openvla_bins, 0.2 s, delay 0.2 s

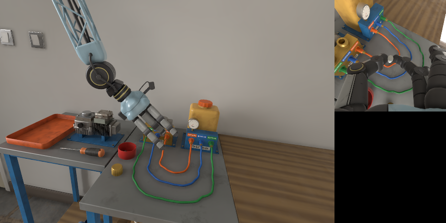R -26 63 665, 66 65 36, 26 26 -93, 8, tips 0 -17 175, 30 99 175, 0 15 177, -30 100 175. Camera 457, 8 -93 -35

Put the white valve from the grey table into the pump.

126 112 159 133 123 135 0 128 128 128 128 128 128 128 128 129 128 126 130
